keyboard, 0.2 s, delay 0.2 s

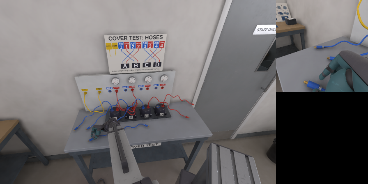R -344 816 567, -47 80 -37, -65 -3 76, 8, tips 15 29 122, 15 67 123, 7 36 87, -9 32 78, -19 32 70. Base. Head -64 35. Camera 1696, 0 58 82, 100 0 0

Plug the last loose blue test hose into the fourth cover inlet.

> a1 f6 s2
